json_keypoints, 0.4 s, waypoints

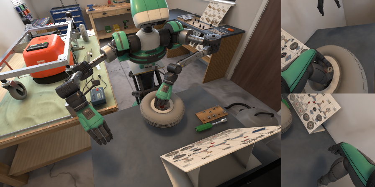R 584 -436 194, 0 0 -100, 89 46 0, 95, tips 15 -8 124, 21 102 126, 4 102 125, -12 103 122, -27 100 104. L 467 -121 109, -11 -18 -98, -72 69 -5, 7, tips 15 -30 124, 15 -61 125, 6 -44 73, -10 -40 64, -22 -39 58. Base. Camera 939 -349 690, -70 20 -69, 34 94 -7
{"right": {"points": [583.3, -436.0, 313.6, 532.4, -462.5, 193.4, 634.6, -409.3, 193.7], "thumb": [15.1, -8.4, 123.9], "index": [20.8, 101.8, 125.5], "middle": [4.1, 101.8, 125.2], "ring": [-12.3, 102.7, 121.6], "little": [-27.4, 100.5, 104.4]}, "left": {"points": [480.8, -98.9, 226.0, 457.4, -111.4, 108.2, 476.9, -130.2, 109.4], "thumb": [15.0, -30.1, 124.3], "index": [15.5, -60.6, 125.4], "middle": [6.1, -44.0, 72.7], "ring": [-9.6, -40.3, 64.2], "little": [-21.7, -39.1, 57.8]}, "base": [0.0, 0.0, 0.000]}

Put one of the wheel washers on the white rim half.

{"right": {"points": [583.2, -435.9, 313.7, 532.3, -462.4, 193.5, 634.6, -409.2, 193.8], "thumb": [14.8, -9.4, 124.2], "index": [20.9, 102.4, 124.9], "middle": [4.1, 101.6, 125.2], "little": [-27.8, 101.9, 103.6]}, "left": {"points": [481.3, -98.1, 223.8, 458.8, -111.4, 106.0, 476.5, -128.5, 107.2], "thumb": [14.9, -32.0, 124.3], "index": [15.4, -58.8, 125.8], "middle": [6.0, -43.8, 72.4], "ring": [-9.6, -40.4, 64.1], "little": [-21.5, -39.1, 57.7]}}
